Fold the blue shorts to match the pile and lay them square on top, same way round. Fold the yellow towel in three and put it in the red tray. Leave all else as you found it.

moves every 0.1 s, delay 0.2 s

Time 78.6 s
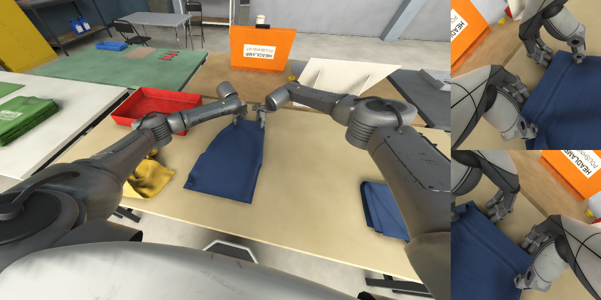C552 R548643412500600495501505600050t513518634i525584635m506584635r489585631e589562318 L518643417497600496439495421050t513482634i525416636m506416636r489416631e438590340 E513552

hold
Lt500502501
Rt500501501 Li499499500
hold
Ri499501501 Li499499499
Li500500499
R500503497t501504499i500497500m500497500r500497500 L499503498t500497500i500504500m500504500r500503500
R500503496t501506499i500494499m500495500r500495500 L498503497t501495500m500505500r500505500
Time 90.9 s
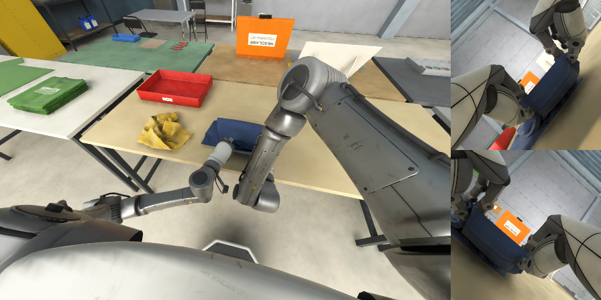C552 R536632351517562576501422563000t517542634i525557636m510558638r489551631e543543323 L504632358517562577451573452000t518455634i527441637m506440636r489448632e399629286 E513552

Rt504533484 Lt503470485
Rt504533484 Lt503470485
Rt504533484 Lt503470485
Rt504533484 Lt503470485
R501501497t504533484 L501500498499500500500t503470485e500495498
R501503496499500500500t504533484 L500502496t503470485
R500505494498500500500t504533484 L500505495498500500500t503470485
R500506493498500500500t504533484 L499507495497500500500t503470485
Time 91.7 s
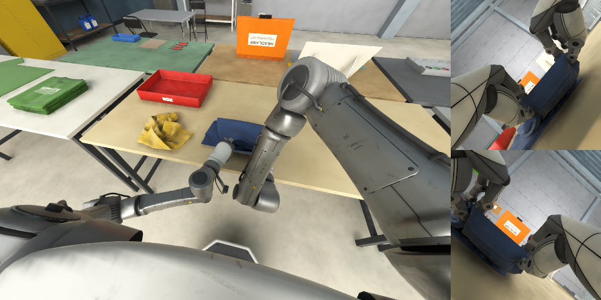C552 R536633351517562576501422563000t517542634i525557636m510558638r489551631e543543323 L504633358517562576451573451000t518455634i527441637m506440636r489448632e399630285 E513552

R500505494498500500500t504533484 L500505495t503470485
R500506494498500500500t504533484 L500505494498500501500t503470485
R500504495498500501500t504533484 L500504495498500501500t503470485
Rt504533484 Lt503470485
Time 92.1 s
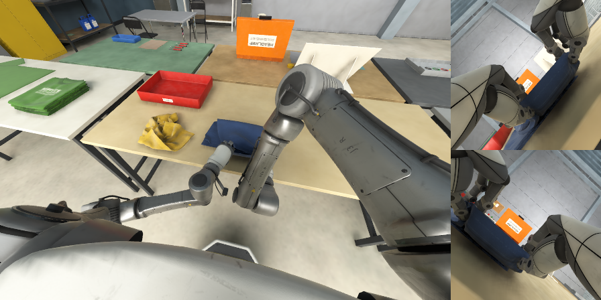C552 R536636349517564575501424565000t517542634i525557636m510558638r489551631e543546323 L503636356517565574451571449000t518455634i527441637m506440636r489448632e399630283 E513552

Rt504533484 Lt503470485
Rt504533484 Lt503470485
Rt504533484 Lt503470485
Rt504533484 Lt503470485
Rt504533484 Lt503470485
R501500499t504533484 L501499499t503470485
Rt504533484 Lt503470485
Rt504533484 Lt503470485
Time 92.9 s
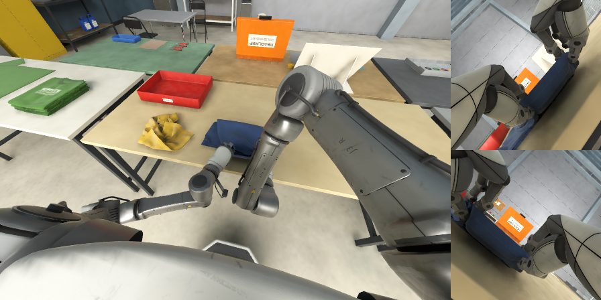C552 R535637348516566573502426567000t517542634i525557636m510558638r489551631e543547323 L503637355516566573451570448000t518455634i527441637m506440636r489448632e398630283 E513552

Rt504533484 Lt503470485
Rt504533484 Lt503470485
Rt504532484 Lt503471485
Rt502522490i497487494m497491494r500506500 Lt502481491i495516493m500505496r500495500
Rt499502498i500503499m497505497r500513501 Lt499501498i498497499m500494498r500490500
Rt498488500i500514500m498512498r500517500 Lt497515501i498488499m500488499r500476502
Rt497484500i500516499m498513499r500518501 Lt497518501i499485499m500487500r500482501
R501499499t497483501i499516499m498513499r500511499 Lt497518501i499485498m500490501r500489499
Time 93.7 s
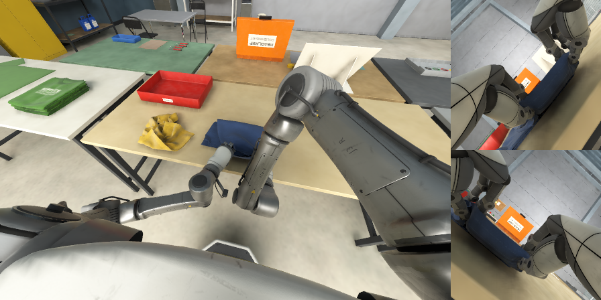C552 R536638348516566573501426567000t517542634i525558636m509560637r489556632e543547323 L503637355516566573451570448000t518455633i527440637m506439635r489444631e399630283 E513552

Rt499493500i500507499m499506499 L501500499t499507500i499494499m500496500
Rt500499500i500501500m500502499r500502499 Lt500501500
Rt500502500 Li500502500m500501500
Lt500494500i500499500r500502500
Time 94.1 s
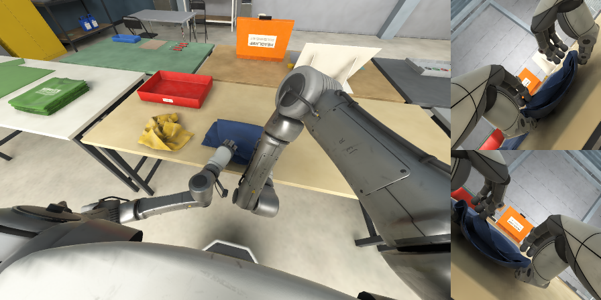C552 R536638348516566573501426567033t515526634i525575635m506574635r489573631e543547323 L503638355516566573451570448032t515474634i525425635m506426635r489427631e399631283 E513552

Rt500501500m500499500 Lt501489499i500502500m500502500r500503500
Lt501485497i499505499m500503499
Lt501489497m500503499r500502500
Lt500496499m500503500r500503500
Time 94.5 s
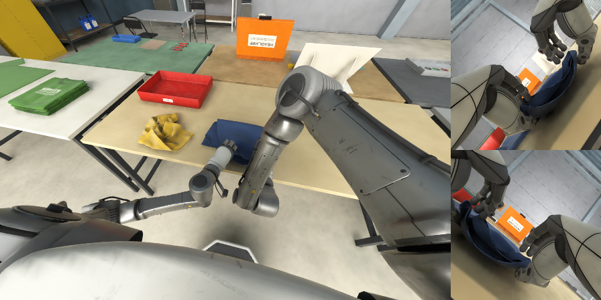C552 R536638348516566573501426567030t515528634i525573635m507573635r489574631e543547323 L503638355516566573451570448020t516464633i524427635m506428635r489429631e399631283 E513552

Lt499502501i501500501m500501501
Lt499505502i501498501
Lr500502500
Li500499500m500501500r500502500
hold
Lt499502500
Lr500501500
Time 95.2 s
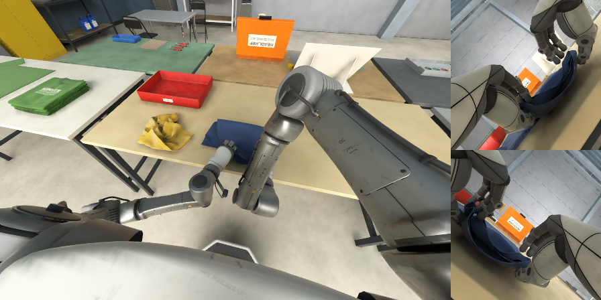C552 R536638348516566573501426567030t515528634i525573635m506573635r489574631e543547323 L503638355516566573451570448018t516464633i525429635m506431635r489434631e399631283 E513552

R500499494499500500500 L499498494499500500500
R498498485497500500500 L496498485497500501500
R496498478496500501500e492498499 L494497479496500501500m500499500e493498494
R496497477496500501500e488497499 L494496479496500501500
R497495479494500501500e492491499 L493494481494500502500e496498498
R499491481491500502500 L493491481491500502500e495497499
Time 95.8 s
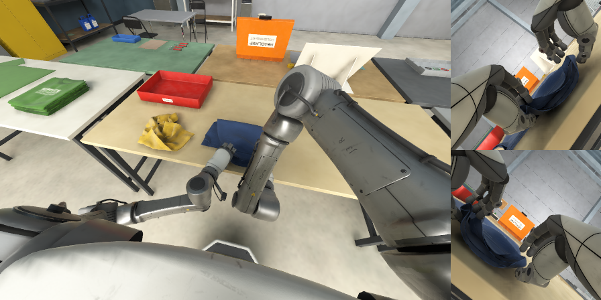C552 R534637342516569570502428570030t515528634i525573635m506573635r489574631e540546323 L501637350516569570450567445020t516466634i525429635m506431635r489435631e396630280 E513552

R501487483489500503500 L493487484489500502500t499506500i500498500m500496500r500492500
R502484487489500503500 L494484488489500503500
R503482492489500502500 L495482494489500503500
R504481498490500502500 L495480499490500503500
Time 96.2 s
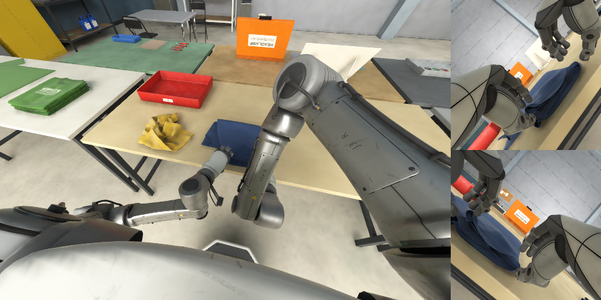C552 R534635335514577563503436577029t515528634i525573635m506573635r489574631e541540323 L499635343514577562449560438021t516467634i525428635m506430635r489433631e394629280 E513552

R505479501490500502500 L496479502490500503500
R506478503490500502500 L496478504491500502500
R505479504491500502500 L497478506492499502500
R505483504493500502500 L498482506494499502500e505488527
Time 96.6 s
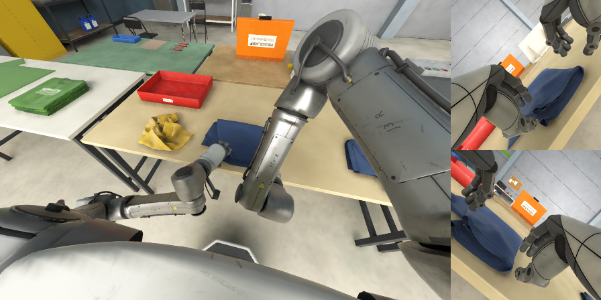C552 R535626334511586549505450587029t515528634i525573635m506573635r489574631e549520321 L496627342511587548446546430029t515472634i525427635m506427635r489427631e396625290 E513552

R504485505495500502500 L504482506495500501500e525512505
R504486506495500501500 L504483506496501501500e559546466
R504489504 L498490504496500501500e573556445
L495497501e547532461
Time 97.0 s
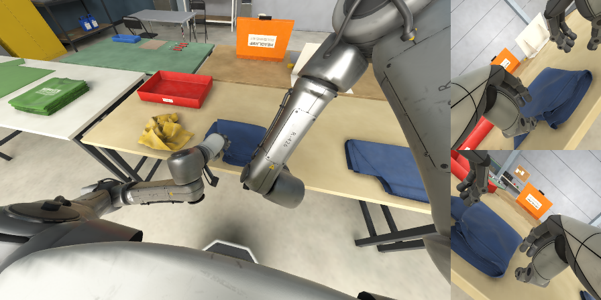C552 R536621335509591541506458591029t515528634i525573635m506573635r489574631e555509318 L495620344510591541446540426029t515472634i525427635m506426635r489427631e400625295 E513552

R501498499499500500500 L497500500
L499500501501499501500
hold
hold
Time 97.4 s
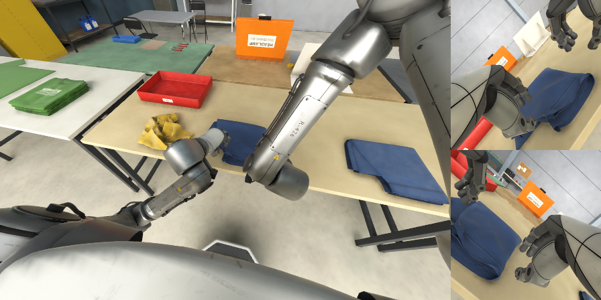C552 R537618337509592538506461592029t515528634i525573635m506573635r489574631e557504316 L494617346509592538445536425029t515472634i525427635m506426635r489427631e418639281 E513552

R504499515497501502500t499497500i500504500m500504500r500504500 L499499516496497500500t499505500i500495500m500495500r500495500
R506499532492501503500t499493500i500507500m500508500r500507500 L498499533492495501500t499508500i500492500m500492500r500491500
R508499542490501503500t498490500i500510500m500511500r500510500 L498499544490494501500t498511500i500489500m500489500r500489500
R507499541490501503500t498490500i500510500m500510500r500510500 L498499544489493501500t498510500i500491500m500491500r500490500
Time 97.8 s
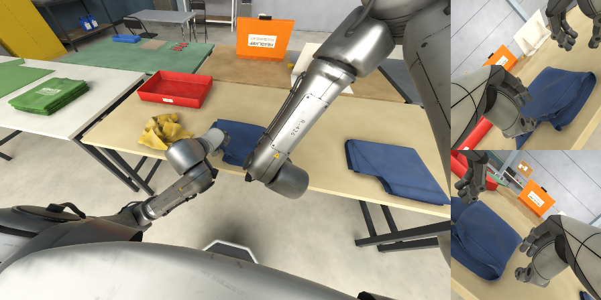C551 R538618341508593535508464593033t515526634i525575635m507575635r489576631e562500314 L494618351508594535447533422033t515474634i525424635m506424635r489424631e421638287 E513552

R506497540490501503500e524492493 L498498542490493501500
R505496540490501503500e530500496 L499497541490493501500
R506498539490501503500e532508499 L500498541490494501500
R506499539490501503500e528514501 L501499541491494501500
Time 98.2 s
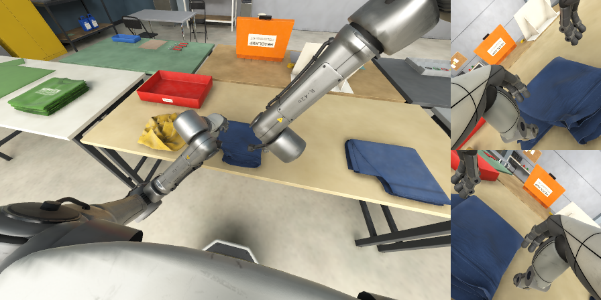C552 R540618355505597522510477597053t513516634i525585635m507586635r489586631e568496311 L493618365504598522453521414054t513484634i525414635m506414635r489413631e426633297 E513552

R506501540492501503500e524520504 L501501541493494501500
R505502540493501502500e521526507 L502503541494495501500
R504506538494500501500e517531510 L502506540494496502500
R504509538494500502500 L502509539495496502500
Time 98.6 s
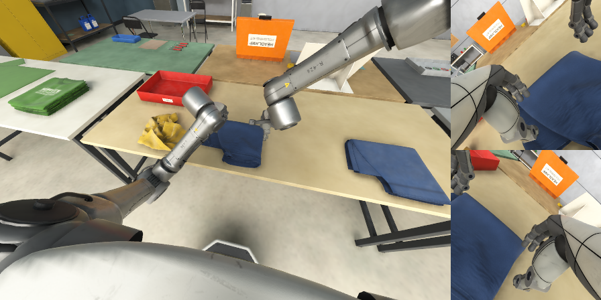C552 R542618371502600508512492599055t513515634i525586635m507587635r489587631e579501311 L493618382501600508460508408055t513485634i525414635m506413635r489413631e432626310 E513552

R504513538495500502500 L503512539495495502500
R504515538495501502500 L504514540495495501500
R503518537494501501500 L504516539496496501500
R503518534494501501500 L504516536496496502500
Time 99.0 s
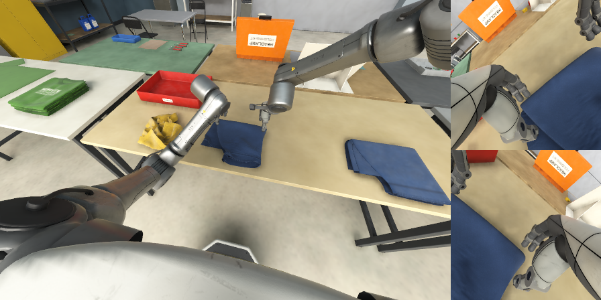C552 R543622388500600499513501599055t513515634i525586635m507587635r489587631e583513315 L494623398498600498466498406055t513485634i525414635m506413635r489413631e437618320 E513552

R501512520 L503510523
R500505505 L501503508
hold
hold
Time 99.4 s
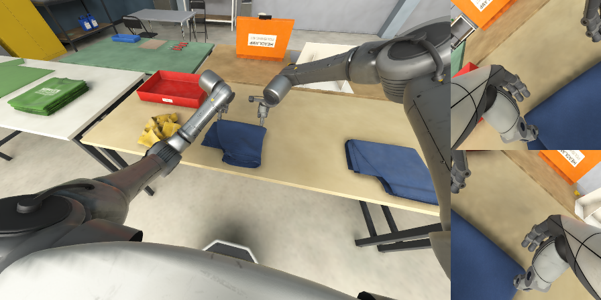C552 R544629401498600491514509599055t513515634i525586635m507587635r489587631e583529318 L495629412497599491471490405055t513485634i525414635m506413635r489412631e443611326 E513552

hold
L500500500500500500500
R500501499
R500501498
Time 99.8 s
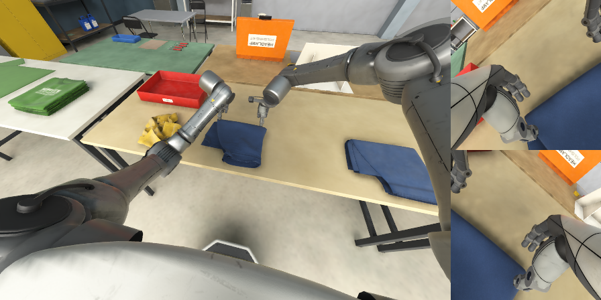C552 R544628401498600492514508599055t513515634i525586635m507587635r489587631e583529319 L495629413497600492471491405055t513485634i525414635m506413635r489412631e443611326 E513552

hold
hold
hold
R499504500 L501505501
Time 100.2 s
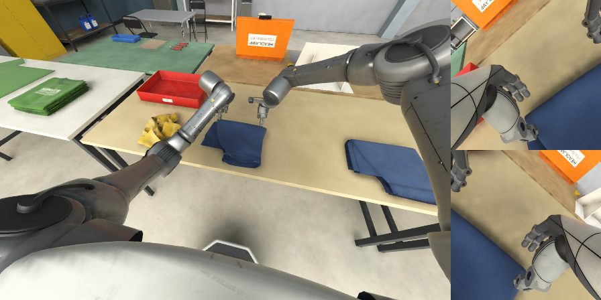C552 R544629401498600492514508599055t513515634i525586635m507587635r489587631e583530319 L495629413497600492471491405055t513485634i525414635m506413635r489412631e443611326 E513552

R499510501 L502511502
R499514501 L502514503
R500514501 L502514503
R500513501500500500500 L502513503500500499500
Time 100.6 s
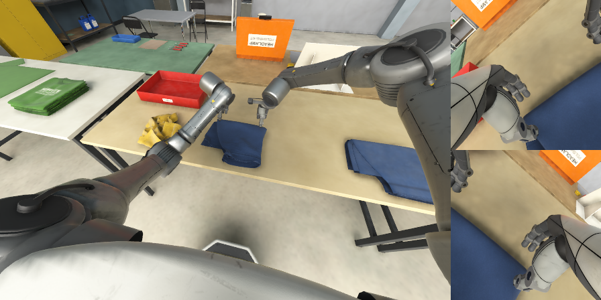C552 R544631402498600492514508599055t513515634i525586635m507587635r489587631e583531320 L495631413497600492471491405055t513485634i525414635m506413635r489412631e443611326 E513552

R499512501 L502514502
R499513500500499500500 L502513502
R499512501 L501513502
R500507500500500500500 L501507501
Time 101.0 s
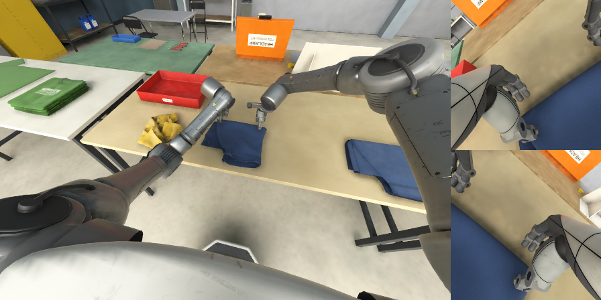C552 R544638403498600491514509599055t513515634i525586635m507587635r489587631e581538321 L496638415498600491471491405055t513485634i525414635m506413635r489412631e444613325 E513552

R500502499
L500499499
hold
hold
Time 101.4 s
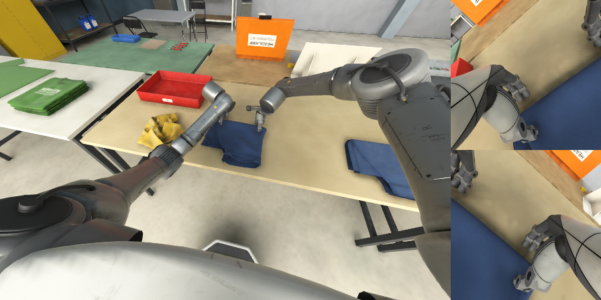C552 R544641403499600491514509599055t513515634i525586635m507587635r489587631e581540321 L496641416498600491471491405055t513485634i525414635m506413635r489412631e445613325 E513552

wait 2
R500497498
hold
R500498499
hold
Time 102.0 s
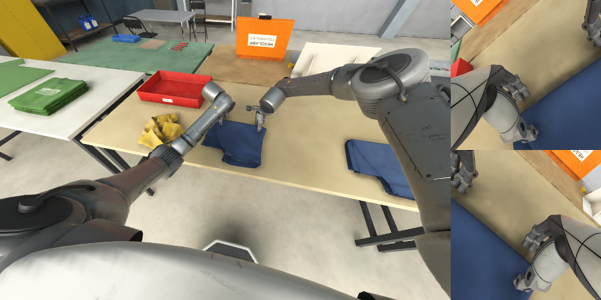C552 R543641403499600491514509599055t513515634i525586635m507587635r489587631e581540321 L496641416498600492471491405056t513485634i525414635m506413635r489412631e445613325 E513552

hold
hold
R500500498 L500500499
R500501498 L500502498
R500502498 L500503498
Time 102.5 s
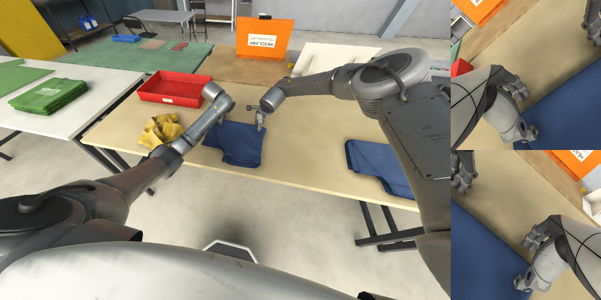C552 R543640403499600491514509599055t513515634i525586635m507587635r489587631e581540321 L496641416498600492471491405056t513485634i525414635m506413635r489412631e445613325 E513552

L500503498
R500500498 L500503499
R500501498 L500504499
Lt500500501
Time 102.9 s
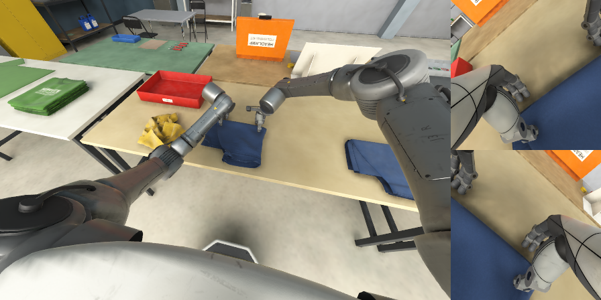C552 R543641403499600491514509599055t513515634i525586635m507587635r489587631e580540321 L496643416498600492471491405055t513485634i525414635m506413635r489412631e445614324 E513552

R500501499 L500503498
R500501499
L499504498i500499501
R500501499 Lm500499501
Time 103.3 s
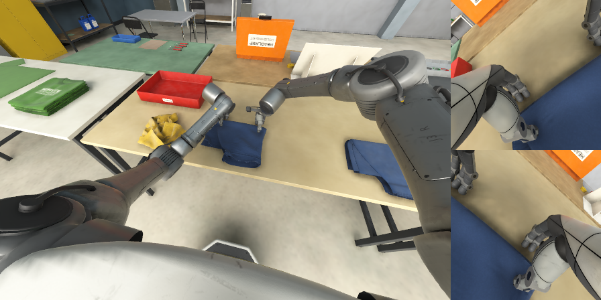C552 R543642403499600491514509599055t513515634i525586635m507587635r489587631e580541321 L496643416498600492471491405055t513485634i525414635m506414635r489412631e445614324 E513552

R500501499
R500501499 Li501499500
hold
hold
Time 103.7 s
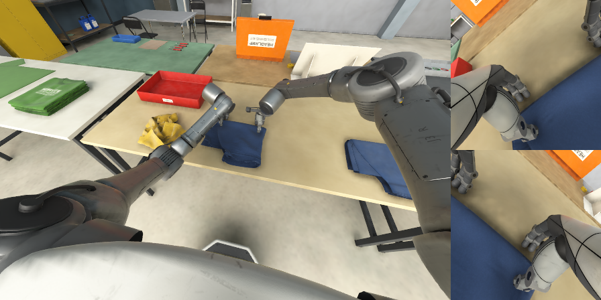C552 R543642403499600491514509599055t513515634i525586635m507587635r489587631e580542322 L496643416498600492471492405055t513485634i525414636m506413636r489412631e445614325 E513552

Rt500499499 Lm500499500
Li500499500
R500501499
Rt500499500 Lt500501500
R500502499
Rt500499501 L500504499
R500503498
Rt500500501i500501500 Li499499500
hold
Lm501500500
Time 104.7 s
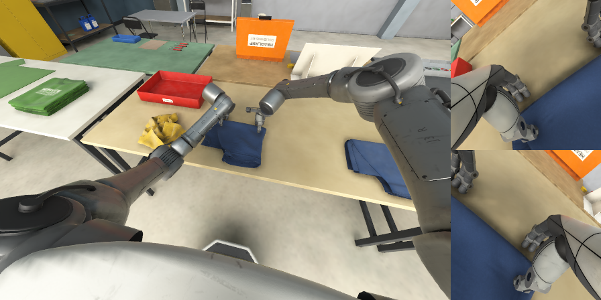C552 R544643404498600491514509599056t513515634i525586635m507586635r489587631e580542322 L497643416498600492471491405055t513485634i525414635m506413635r489412631e445613325 E513552

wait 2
R500502498t500503500i500497500m500497500r500497500 L499504498t500497500i500503500m500503500r500503500
R500502497t501505500i500495500m500495500r500495500 L499504497t501495500i500505500m499505500r500505500
R500502496 L498504496
R499502495t501504500i500495500m500495500r500495500 L498503495t501495500i500505500m500505500r500505500
R499502496t501504500i500495500m500495500r500495500 L499503496t501496500i500505500m500505500r500505500
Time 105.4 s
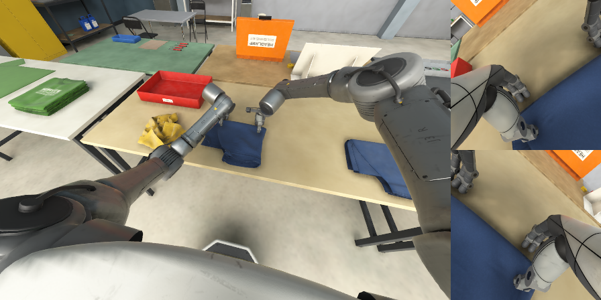C552 R543643403498600491514509599052t513516634i525585635m506584635r489585631e580542322 L497643416498600492471492405053t513484634i525415635m507416635r489415631e445614325 E513552

R499501496t501504500m500495500r500495500 L499503496t501496500i500505500m500505500r500505500
R499501496t501504500i500496500m500495500r500495500 L499503496500500500500i500505500m500505500r500505500
R499501496t501504500i500496500m500495500r500495500 L499503496t501497500i500505500m500505500r500505500
R499501496t501504500i500496500m500495500r500495500 L500503496t501497500i500505500m500505500r500505500
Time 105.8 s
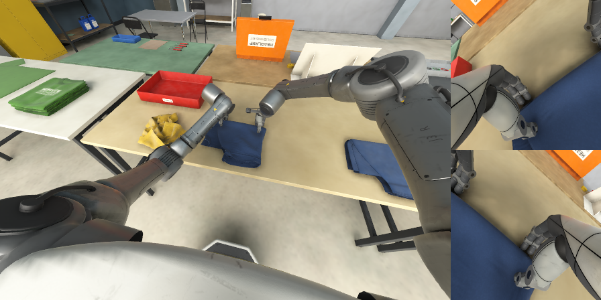C552 R543643402499600491514509599040t514521634i525578635m506577635r489578631e581540321 L496643415497600491471491405040t514479634i525422635m506423635r489422631e444614324 E513552

R499502496i500496500m500495500r500495500 L500503496t500497500i500505500m500505500r500505500
R499502495t501504500i500496500m500495500r500495500 L499503495t500497500i500505500m500505500r500504500
R499501495i500495500m500495500r500495500 L499503495t500497501i500505500m500505500r500505500
R499502496t501503500i500495500m500495500r500495500 L499503496t500497501i500505500m500505500r500504500
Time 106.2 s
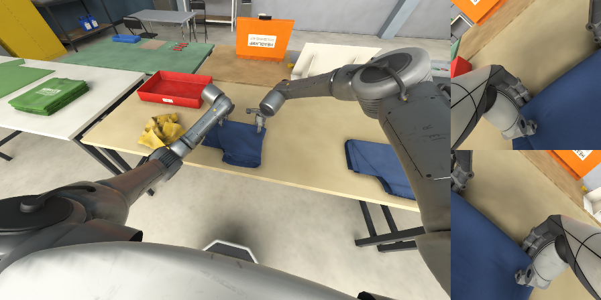C552 R543643401499600491514509599033t514524634i525574635m506572635r489573631e581540321 L496643414497600491471491405032t514476634i525427635m506428635r489427631e444615323 E513552

R499502496t500503500i500495500m500495500r500495500 L499503496t500497501i500505500m500505500r500504500
R499502495t501503501i500495500m500495500r500495500 L499503496t501496500i500505500m500505500r500505500
R499503495t501504501i500495500m500495500r500495500 L499503495t501495500i500506500m500505500
R499503495t501504501i500494500m500494500r500495500 L499503495t501495500i500507500m500506500r500505500
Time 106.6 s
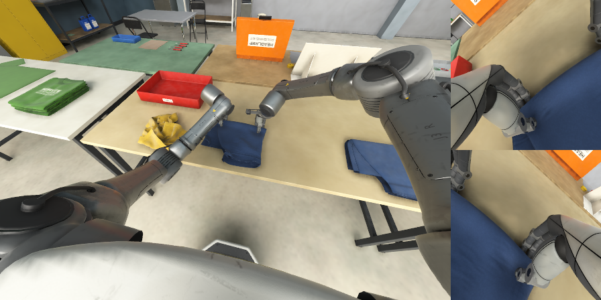C552 R543642400499600491514509599023t515528634i525568636m506566635r489566631e581538321 L495642413497600491471491405022t515471634i525433636m506434636r489433631e443616323 E513552

R500503495t501506500i500493500m500494500r500495500 L499503496t501495500i500508499m500506499r500505500
R500503496t501507499i500493499m500493499r500494500 L499504496t500499500i500509499m500507499r500505500
R500502497t501503499i500491499m500492499r500494500 L499504497i499509499m500507499r500505500
Ri499491498m500492498r500493499 Li499509499m500507499r500505500
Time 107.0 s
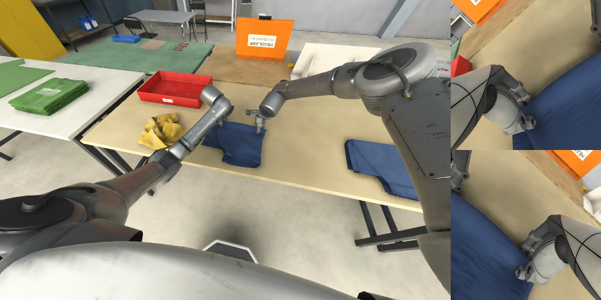C552 R543642399498600491514509599017t515530635i525564637m507563637r489562632e581537321 L495642412498600491471491405016t515470635i525437637m507438636r489439631e443616322 E513552

Ri499492499m500492498r500493499 Li499503499m500507499r500505500
Ri499492499m500492499r500494499 L499503498m500507499r500505500
Ri499493499 Lt501490498i499507497m499503498r500505500
Rt501509499m499496498 Lt502477494i497515495m499506496
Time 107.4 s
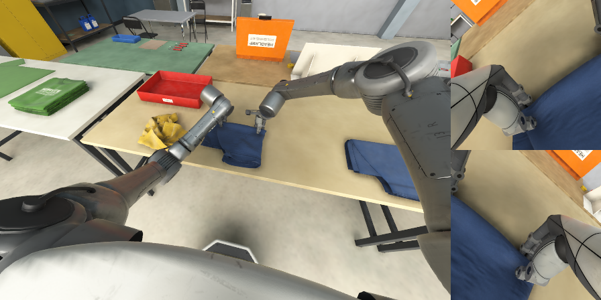C552 R543642398498600491514509599013t515529635i525559636m507558637r489556632e581537321 L495642411498600491471491405013t515472635i525442637m507443636r489444631e442617322 E513552

Rt503523494i497488495m499493495 Lt504466488i496521492m499508494
Rt504535488i496483492m499489493 Lt504464486i495520491m499509495
Rt505538485i495481491m499488493 Lt504468487i496521491m499510495
Rt504535486m498488494 L499503499t503469487
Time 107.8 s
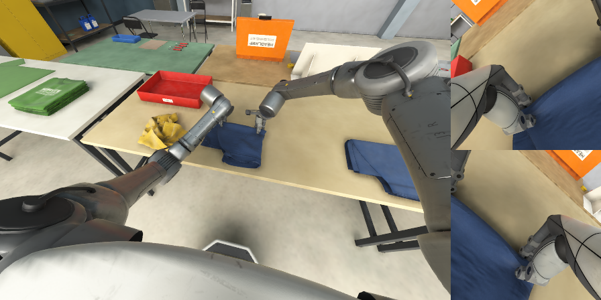C552 R543642398498600491514509599009t515530635i525554636m507555636r489554632e581537321 L495642411498600491471491405005t516466634i524445636m507445635r489448632e442617322 E513552

Rt504535486i499481491r500497499 Lt504468487m500511495
Rt504535486m497487494 Lt504467486i495520490m500512494
Rt504535486 Lt504467487
Rt504536486 Lt504467487
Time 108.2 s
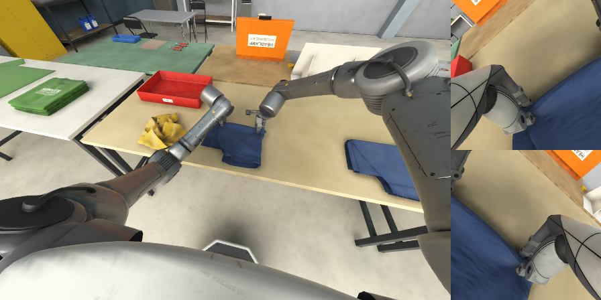C552 R543642398498600491514509599005t516533634i524553635m507555636r489555633e581537321 L495642411498600491471491405004t516465634i525446636m506444636r489447632e442617322 E513552

Rt504536486i495481491 Lt504467487m497512494
Rt504536486 Lt504467486
Rt504536485 Lt504467486m497513494
Rt505537485r500492496 Lt504467487
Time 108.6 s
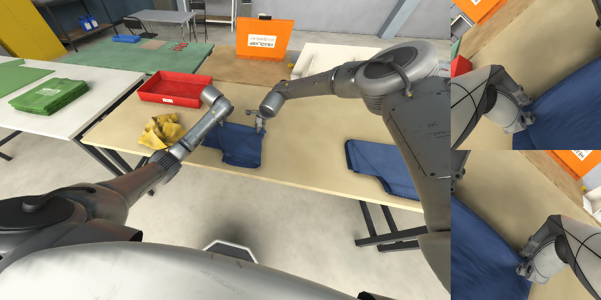C552 R543642398498600491514509599004t516533634i525553635m509555637r489555633e581537321 L495642411498600491471491405003t516465634i525446636m509444636r489447632e442617322 E513552

R500502497t505537485 L499502499t504467486
R500497495t505537485 L499496496t504467486
R499490493t505538485 L498490494t504467486
R499485492t505537485 L498486492t504467486
R498483491t505538485 L498484492t504467486
